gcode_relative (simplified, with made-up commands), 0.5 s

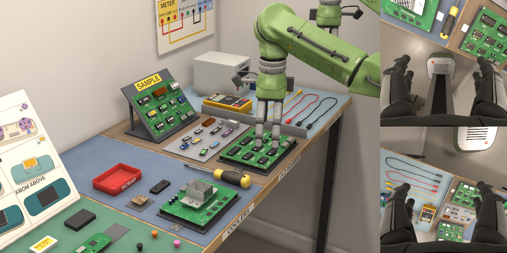R 359 -388 249, 0 0 -100, 0 100 0, 126, tips 18 -74 147, 18 74 147, -18 74 147, -18 -74 147. L 489 -28 167, 0 0 -100, 0 -100 0, 126, tips 18 74 147, 18 -74 147, -18 -74 147, -18 74 147. Base. Camera 439 967 647, 22 -88 -43, -97 -23 -3

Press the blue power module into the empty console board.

T1 G91 G1 X0.9 Y1.0 Z0.1
T2 G91 G1 X0.6 Y1.2 Z-0.7
M100 (base) 80.3 8.4 -9.0
